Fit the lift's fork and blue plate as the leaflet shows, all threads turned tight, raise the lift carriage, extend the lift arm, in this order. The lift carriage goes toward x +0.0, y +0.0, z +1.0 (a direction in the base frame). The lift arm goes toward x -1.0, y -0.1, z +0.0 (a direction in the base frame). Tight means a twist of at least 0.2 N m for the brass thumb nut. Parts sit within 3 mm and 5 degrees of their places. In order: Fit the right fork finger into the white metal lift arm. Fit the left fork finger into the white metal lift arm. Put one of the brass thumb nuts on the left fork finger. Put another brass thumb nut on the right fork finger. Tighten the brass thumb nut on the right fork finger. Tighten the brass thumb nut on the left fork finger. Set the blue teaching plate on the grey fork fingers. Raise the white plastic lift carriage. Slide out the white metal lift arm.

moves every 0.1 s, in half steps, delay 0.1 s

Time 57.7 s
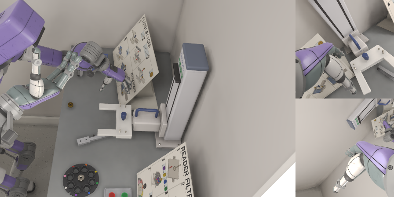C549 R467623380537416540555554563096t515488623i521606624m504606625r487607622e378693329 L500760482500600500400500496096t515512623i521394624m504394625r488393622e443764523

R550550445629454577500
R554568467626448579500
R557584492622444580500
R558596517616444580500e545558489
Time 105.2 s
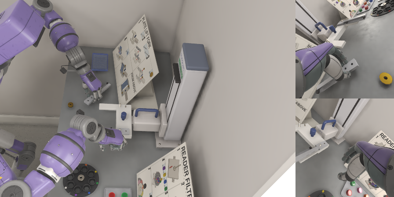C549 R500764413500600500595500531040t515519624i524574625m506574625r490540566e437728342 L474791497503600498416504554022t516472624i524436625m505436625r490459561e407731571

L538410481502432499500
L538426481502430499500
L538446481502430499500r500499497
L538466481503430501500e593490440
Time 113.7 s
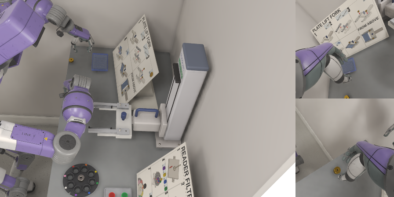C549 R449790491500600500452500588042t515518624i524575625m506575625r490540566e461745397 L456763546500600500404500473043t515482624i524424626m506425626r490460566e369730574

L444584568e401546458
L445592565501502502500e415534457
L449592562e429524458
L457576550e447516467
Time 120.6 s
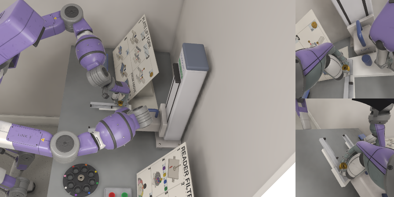C549 R509778446500600500448500586016t515531624i525561625m506561625r490543556e462734390 L507778480500600500409500458014t513469624i522440626m504439625r490456556e449710534

R499502498500610500500t506531487i496481493m500486494e467512384 L497500499500608500500e453502567
R499502498502608499500t507536483i496479491m499484492 L497502499500608500500e458488548
R499500498502598499500 L499500498500600500500i492524488m501516492
R500500500502586499500 L499500498500584500500
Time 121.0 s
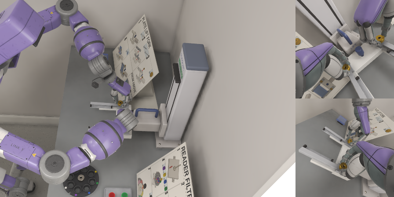C549 R509779446500600499512501599015t515531624i525561625m506561625r490543556e457735371 L507779481500600501403500523013t515468624i527441626m505439624r490456556e441710546

R500500500502578499500 L499500498498576501500
R500500500502576499500 L499500496500574500500
R500500500500576500500 L499500496500578500500e509566501
R501500502500578500500i494479490 L499500496501578502500e517582489
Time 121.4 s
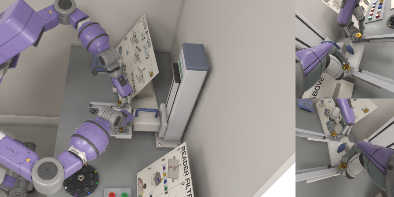C549 R509779446500600500564501576014t515531624i526561625m505559624r490543556e454733364 L507778481500600501430500572014t515469624i526441626m506439625r490456556e439713549

R501500502500586500500 L499500498499588503500e527578470
R500502500500602500500 L499500498501604502500
R500502500499612498500 L497500499500614500500
R501500502497618499500t500535484i501477491m502488494 L497500497501616502500t506463483i493523489m499514493
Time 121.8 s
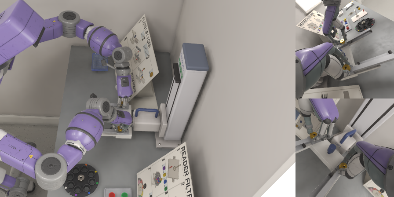C549 R509779446499600500594501534015t518531624i519563625m504558624r490543556e457732369 L507778481500600500476500597014t516469624i526441626m507440624r490456556e445727543

R501500504498588501500t498518495i501489497m501495498 L497500499501586502500t503481494i496511496m499507497
R502502506t499500500i500501500m500501500 L500502500t500501500i499499500m500500501
R500504506500478500500t499500500m499501500 L500504500501480502500i498498500m500499500e492496518
R500504504500426500500t501500499i499503500m499502499 L501504502503428501500t500501500i500498500m501498500
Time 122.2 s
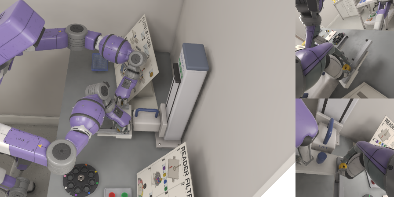C549 R509779446500600500594500466017t519529624i520563625m504558624r490543556e461734382 L507778481501600499543500590016t516470625i527440626m506439625r490456556e453730527

R500504504500396500500t501499499i499502500m500502500e475494422 L500502504501396502500t500501500i500498500m500497500
R499502503501388502500t501498499i499503500m500503500 L499500503500388500500t501502500i499497500m500496500
R501500502501394502500t498494500i501506500m501509501r500498504 L501500502497394499500t500507499i499491499m500490500r500502504e449468570
R502500499502408499500t497495501i503505500m501510501r500497506e483492461 L500500500497406499500t500505499i497490499m500490500r500503506
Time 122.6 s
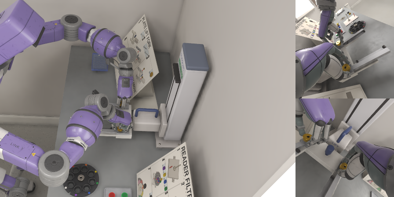C549 R509779446500600499596501528022t519527624i518567625m503562624r490543556e457733369 L508779481500600501483499598022t515473625i527437626m506436625r490456556e444728543

R501498497502416499500t497497501i503502500m503508501r500498507 L498498501498416501500i498494500m500495500r500503506
R501498497501418502500t498500500i503499500m502503500r500499506 L497498499500420500500t499500500i498499500m500501500r500501506
R501500497501418502500i503499500r500500504 L497500499500418500500t500499500e492486507
R500500500501418502500t499503500i502499500m501498500r500500503 L499500498499418498500t500498500i500502500r500500504e502522499
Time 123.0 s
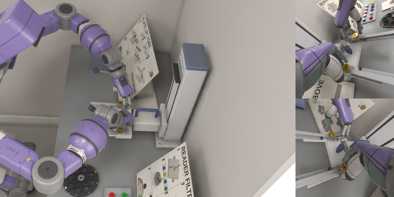C549 R509779446500600499561501579033t516523624i521571625m506571625r490540563e454732364 L507779481500600501428499569035t515478624i524428625m506428625r490460562e439720550

R502500499501410502500t499504500i501495500m500496500 L502502499499408498500t500496500i500505500m500505500e514544486
R501502502501402502500 L503502501500400500500
R501500502502394499500t499504500i500495500m500496500 L504498500500392500500t500497500i500505500m500505500
R498502501500388500500t500504500i500496500m500496500 L502500499500388500500t500497500i500504500m500504500
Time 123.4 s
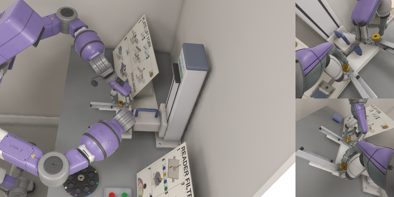C549 R509779446500600499503501600026t515526624i523567625m506568625r490540566e458735373 L507779481500600500401500514027t515474624i524433625m506433625r490460566e441725548

R498500501500414500500t500499500m500496500 L500500500502414499500t500497500
R499498503500458500500t500505498i500497499m500499499r500500499 L501500502502458499500t500495499i500503499m500502499r500500499
R500500500497520499500t501519494i499492497m500494497r500500497e497496475 L498500501503518501500t502482495i499508498m499508497r500500497e493492511
R501500497496574500500t503530489i498487495m500490495 L498500501503574501500t503470488i498514495m499514493
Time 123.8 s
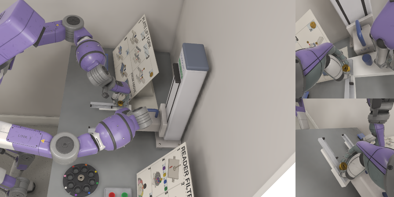C549 R509779447500600501448499586022t515527624i524563625m506564625r490540566e462734391 L508779481501600499409500458021t515473624i524437625m506436625r490460566e448727537

R499500498498604501500t504533486i498485494m499488494r500500497 L498500501500604500500t503469487i498514495m499515493r500500497
R498498501502610499500t505529488i497484494m499490496r500500497e467498395 L501500502500612500500t502471489r500500497e452498561
R499498503502604499500t506528489i497483494m499489496 L501500502500606500500t500474491i498512496m500513495
R499498503502596499500t507526490i497485495m500491497r500500497 L501500502500598500500t499478492i498511496m500512495r500500497
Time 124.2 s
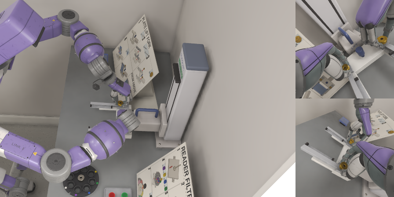C549 R509779446500600499507501600015t512532623i524562625m506561623r490540562e458735372 L507779480500600500401500517016t517469623i524439624m505438624r490460562e441726548

R499498503502590499500t507521493i499488497m500493498r500501497 L501498504498590501500t498483494i498508497m501509497r500500497
R499498503501588497500t507517495i499491498m500496499 L503500503498588501500t497488496i499505498m500506498
R499500503499588498500t506513496i499493498m500497499r500501497 L503500501497590499500t497492498i499504499m500505499r500499497
R500500504500592500500t506508498i499495498m500499499 L503498501497594499500t496493498i499503499
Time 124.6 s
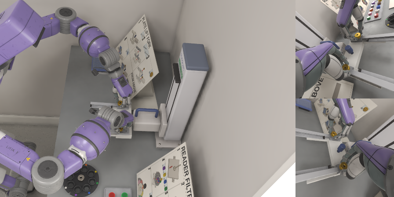C549 R509779446500600500567500575016t513531624i524562625m506561624r490541558e454731364 L507779481499600501432499574017t517470624i524439625m506438625r490460559e439727550

R500500504500600500500t506505499i499496499m501500500r500501498 L503500503500602500500t496491498i499504499m500505498
R501500504500610500500t506505499i499497499 L503500501500610500500r500499499
R501500504497614499500t506509498i499493498m500498499r500501500 L503500501498614501500
R502500506497608499500t504508498i499495498e528504592 L503500501498608501500t497494498i500503499m500504499
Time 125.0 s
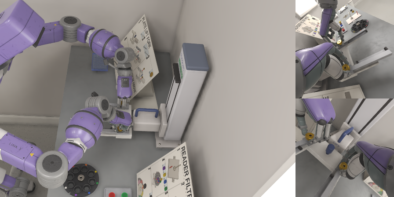C549 R509779446499600501599501515018t514529624i524563625m506562624r490542556e457731371 L507779481500600501496499600018t517470624i524438625m506437625r490458557e446732540

R502498506497566499500t501503500i500499500m500499500 L502498499498566501500t499499500i500501500m500502500
R501498504497510499500t499500500i500501500m500501500r500499500 L502498499500510500500t500501500i500499500m499500500r500501501
R501500504497450499500t501499500i500502500m500502500 L502500499500452500500t500502500m500499500
R501500502498408501500t501498500i500503500m500502500 L503502501500410500500t500502500i500498500m500498500
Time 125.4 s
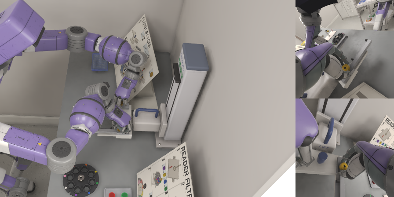C549 R509779446500600501595500469020t513528624i524563625m506563624r490543556e461732382 L507779481500600500541500591020t517471624i524437625m506436626r490458556e453732527

R500500500500390500500t501498500i500503500m500502500e472494419 L501500502500388500500t500502500i500498500m500497500e436498603
R499500498500388500500t500496499i500506500m500505500r500500502 L500498500499388498500t500504500i499496500m500494500r500500502
R501498497500394500500t501497500m500505501r500499505 L497498499497396499500t499504500i499495500r500501505
R503498497502402499500r500499505e487490471 L499498498497404499500r500501506
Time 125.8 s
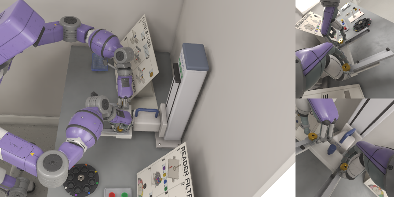C549 R509779447499600499593501538026t514526624i524567625m506566624r490542557e456731368 L508779481500600502472498596026t517474624i524434625m506433626r490459558e443731545

R504500499503408501500r500499506 L500500500497408499500t499501500i500498500m501499500r500501506
R503500497503412501500r500499505 L499498498497410499500r500500504e489508511
R502500499501412502500t500503500i500498500m500498500r500500504 L499500498497410499500t499497500i500503500m500503500r500500503e500530496
R502500499500406500500t500505500i500496500m500496500r500500502 L502500499498404501500t499495500i500505500m500506500
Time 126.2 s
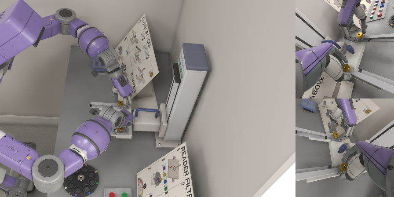C549 R509779446499600499550501587032t515523624i524570625m506570625r490540564e455731365 L507779481500600501419499559032t516477624i523430625m506430626r490460565e438729551

R501500502500398500500i500496500m500495500 L503500501500398500500
R500502500500392500500t500504500i500496500m500495500 L502500499500392500500t500496500i500505500m500505500
R500500500500390500500t500501500i500496500 L500502500502390499500i500501499m500502499e551506432
R499500503500416500500t501507498i500498499m500498499 L500500500502416499500t502487496i500505498m500506497r500500498
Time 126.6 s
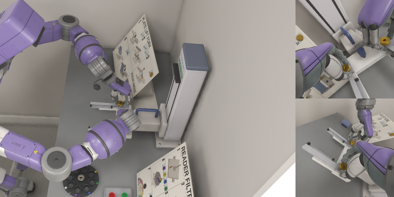C549 R509779446500600499483501599023t515528624i524566625m506565625r490540566e460734378 L507779481500600499400500493022t514473624i523435625m506436626r490460566e443733544

R499498503500462500500t502519494i499493498m500493497r500500497 Lt503478493i499509497m500509496r500500497
R500498500498524501500t503530488i498488496m500489494 L500500500503524501500t503476491i499510497m499511495
R500498500497578499500t503530488i498488496m500489495r500500497e479506405 L500500500501578502500t503474490i498509497m499512495r500500497
R500498500497608499500i498487495m499489495r500500497 L501498502501606502500t503475491r500500497
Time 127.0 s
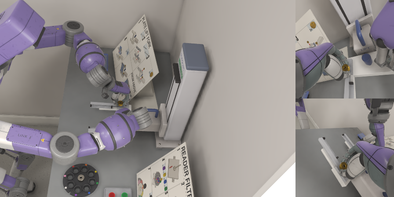C549 R509779446500600500454500589017t515530624i523563624m506561624r490540564e462734388 L507779481500600500407500464017t515470624i523439624m506437624r490460564e447733538

R498498501500610500500t504527490i498487496m499490496e468486399 L501498502500610500500t502477492m500510496e455490557
R499498503502604499500t504525490i498489496r500500497 L501500502500606500500t501478492i499508498r500500497e466484541
R499498503501596497500t504523492i499490497m500492497r500501497 L501498502498600501500t500479493m500509497
R499498503502590499500t503519494i499493498m500495498e487486471 L503498501498592501500t500482494i500507498m500508497r500499497
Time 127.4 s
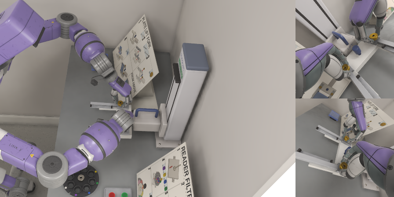C549 R509779446500600499528501596016t514531624i523563624m506561624r490540560e456731368 L507779481500600501407499537017t516470624i523438624m506438624r490460560e439731549

R499498503502592499500t503516495i499494498m500496498r500501497 L503500501497592499500t499484495i500506498m500507497
R501498502500592500500t503514496i499495499m500496499r500501498 L503500501497592499500t499485495i499505498r500499498
R501498504499600498500t504513497i499495499m500496499 L503500501498600501500t499487496i499504499m500506498r500499498
R501498504499608498500t504514496m500495498r500501499 L503498501500608500500t498487496r500499499e551510436
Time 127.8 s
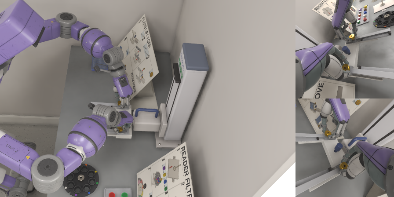C549 R509779446499600500580501560017t514530624i523563625m506562624r490542557e455729364 L507779481500600501449499586017t516470624i524438624m506437625r490459557e439733549

R501498504499616498500r500501499 L503500501500616500500t498485495i499506498m500507497r500499499
R503498503498618501500t504513496e532496591 L502500499500620500500i499507498r500499499
R503498503497592499500m500496499 L502498499498594501500
R501498504497548499500 L502498499498548501500t498484495m499508497
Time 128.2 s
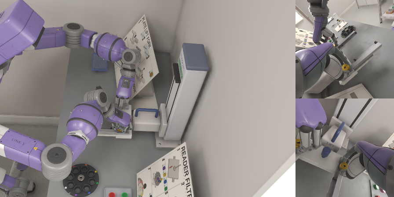C549 R509779446499600501599501485017t514530624i523563625m506562624r490543556e460729377 L507779481501600501525499597017t516470624i523437624m507437625r490458556e450734532

Rt505514496
Rm500495498 L501498497500504500500
hold
L502498499
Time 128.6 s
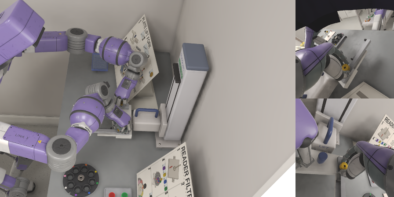C549 R509779446500600500594500465018t513530624i523563625m506562625r490543556e462729382 L507779481500600500545500589017t515470624i524438624m506437625r490457555e454733525

L502498499500500500500
Rt503507498i500497499m500498499 L502498499500498500500t499492498i499503499m500504499
R503498503498496501500t499500500i500499500m500499500 L502498499500496500500t500501500i500501500m500501500
R503498503498470501500t500499500i500501500m500501500 L502498499500472500500i500499500m500499500e483496534
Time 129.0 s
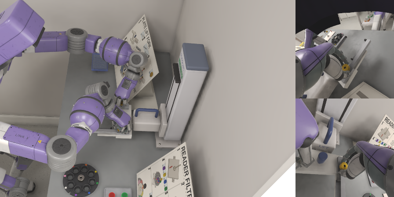C549 R509779446500600500594500465018t513530624i523563625m506562624r490543556e462729383 L507779481500600500545500590018t515470624i523438624m506437625r490457555e454733525

R503498501500430500500t500499500i500502500m500502500 L502500499500430500500t500501500i500498500m500498500
R500500500500398500500t501499500i500503500m500502500 L501500502499396498500t500501500i500498500m500498500
R499500498500386500500t500498500i500503500m500503500e469500418 L500500500497384499500t500503500i500498500m500497500
R501500497500388500500t501496500i500504500m500505500r500499504 L500498500496388500500t500504500i500497500m500497500
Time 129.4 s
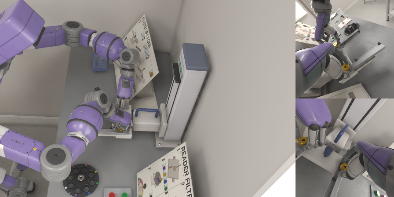C549 R509779447500600500599501516023t513527624i523566625m506565625r490543556e459729373 L508779481500600502495498600023t515472624i524434625m506434625r490457555e448734538

R503498497502396499500i500504500r500499505e483486460 L499498498496396500500
R501500497503404501500m501503500r500499505 L499498498497404499500t500502500m500498500r500502504
R503498497502408499500t501499500r500499505 L499498498497410499500i500499500m500498500r500503506
R504500499500412500500r500499505 L499498498497412499500t500501500i500499500r500503507e496516501
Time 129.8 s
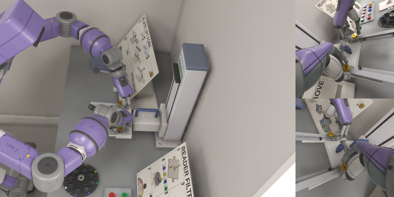C549 R509779446500600499564501577031t514524624i523570625m506570625r490542561e455727364 L507779481500600501430499572029t515475624i524431625m506431625r490459557e439731550

R502502499501410502500t501505500i501496500m500496500r500499505 L500500500500408500500t500496500i500503500m500505500r500501507
R500500500501402502500 L501502502500402500500m500505500
R500502500500396500500i500496500m500496500 L503500501499396498500m500505500r500499503
R501500502500388500500t500504500i500496500m500496500 L502500499500388500500t500497500i500504500m500503500
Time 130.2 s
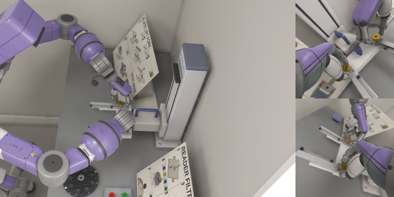C549 R509779446500600500503500600024t515527624i524567625m506566625r490541566e457732370 L507779481500600500401500514023t515472624i524434625m506435625r490460565e440733548

R501500502500400500500t500505499i499498500m500498500r500500499 L502500499502398499500t500499500i500499500m500501500
R499498503501434502500t501517495i499493498m499494497r500500497 L501500497502434499500t502488497i499504499m500505498r500500499
R498500501498486501500t503528489i498489496m499490495e505488519 L500500500503486501500t503476492i498509497m500510495r500500497
R500500500497546499500t502525490r500500497 L498500501501548502500t504469487i498514495m500514493
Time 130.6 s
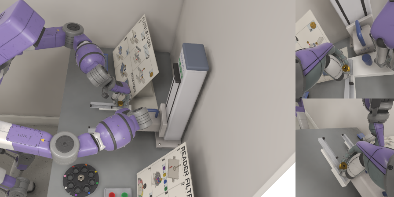C549 R509779446499600501449499586018t516530624i523564625m506562624r490541564e463733389 L508779481501600500409500458020t514471624i523437624m506437625r490460565e447736537

R498500501497592499500t502527490i498487496m500491497r500500497 L501500502501592502500t504471488i499510496r500500497e459490560
R498498501497612499500t503526490 L501500502500610500500i499511497m499514494r500500497
R499498503500606500500t503525490r500500497 L501498502500608500500t501472489
R499498503502600499500t504523492i499489497m500493498r500500497e476470436 L501498502500602500500t500475490i498510497r500500497e472484534
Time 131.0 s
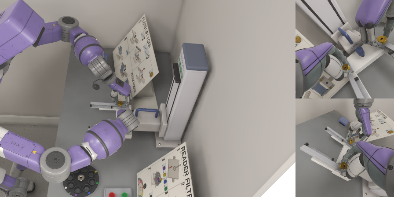C549 R509779446500600499508501600016t514531624i523563625m506561623r490541561e458732373 L507779481500600501402500518016t517469623i524438624m506438624r490460561e441735546

R499498503502592499500t504520493i499492497m500495498 L503500501498594501500t499478492i498509497m500512495r500499497
R499500503502590499500t504515495i499494498m500497499r500501497e493476481 L503500501498590501500t499483495i499506498m500508497
R499500503500592500500t504512497i499496499m500498500 L503498503497592499500t498485496i500505499m500507498r500499498
R500498504499592498500t504510497 L503498501497592499500t498487496i500504499r500499498
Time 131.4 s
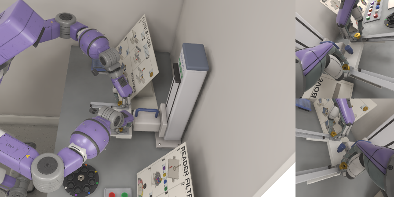C549 R509779446499600500568501574017t514530624i523563625m506561624r490541558e455727364 L507779481500600501433499574017t517470624i523438624m506438625r490459558e438733550

R501500504497600499500t504512497m500497499r500501499 L503500501498602501500t497488497i500503499m500506498
R501500504499608498500t504512497 L503500501500610500500t497490497i499503499m500506498r500499499e556506428
R501500504499618498500r500501499 L503500501500618500500t497491497i499503499
R501498504497616499500t504511497 L502500499498616501500t497492498i499502499m500505498e565480390
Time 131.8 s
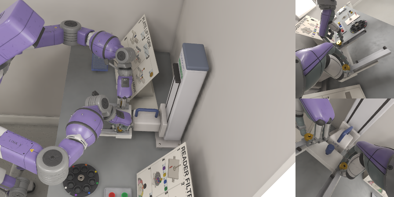C549 R509779446499600501599501511018t514530624i523563625m506562624r490542556e457726370 L507779481500600501499499600018t516470624i524437625m506437625r490458556e445736541

R501498504497580499500t502505499i500498500m500499500 L502500499498582501500t499497499i500501499m500502499
R501498504497528499500t500499500i500501500m500501500r500500501 L502498499498530501500t500501500i501500500m500499500
R503498503497468499500 L502500499500470500500t500501500i500499500
R503500503497420499500t501498500i500502500m500502500e483492438 L502500499500420500500t499502500i500498500m500498500e456504583
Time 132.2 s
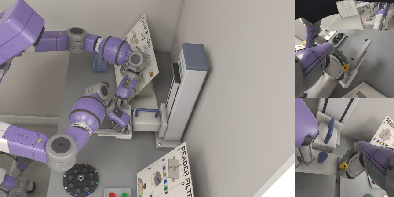C549 R509779446499600501595501469020t513529624i523564625m506563625r490543556e461727382 L507779481500600500541500591020t517471624i524436625m506436625r490457556e453733526

R502500499499392498500t501498500i500503500m500502500 L501500502500392500500t499502500i500498500m500498500
R499500498500386500500t500496500i500505500m500504500r500499500 L498498501499386498500t500504500i500496500m500495500r500501501
R501500497500394500500t500496500m500505500r500498504e478496446 L499498498497394499500t499504500i500495500m500495500r500502505
R503500497502404499500t501497500i500503500r500498506e485488467 L499498498495404498500i500495501r500501505
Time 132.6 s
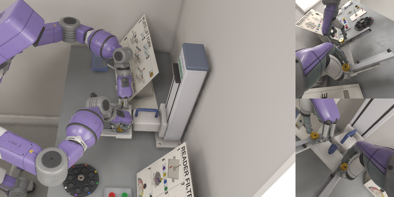C549 R509779447499600499591501541027t514525624i523568625m506567625r490542557e457726369 L507779481500600502469498595027t516474624i524433625m506432625r490458557e443733544

R503498497502408499500r500498506 L500498500497410499500i500498501r500501506
R503496497502412499500m500501501r500500505 L499498498497412499500r500501505e486498514
R502500499501412502500t501501500r500500504 L499500498498412501500t500499500m500501500r500501505e497522499
R503500501500408500500t500505500i500495500m500496500e514542537 L500502500498406501500t500495500i500506500m500505500
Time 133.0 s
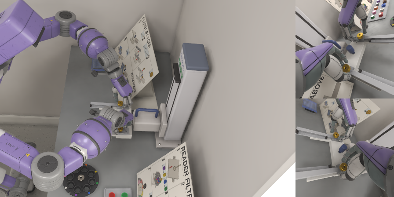C549 R509779446500600500548500588032t515523624i523570625m506570625r490540564e455726364 L507779481500600501418500557032t515476624i524429626m506430625r490460564e438731551

R502502499500398500500m500495500 L503502501500398500500
R499502498500390500500t500504500m500495500 L502500499500390500500i500506500m500505500
R500502500500386500500t500504500i500496500m500496500 L502500499500386500500t499497500i500504500m500504500
R499500503500408500500t501509498i500495499m500496498r500500499 L500500500502408499500t501492498i499504498m500503498r500500499
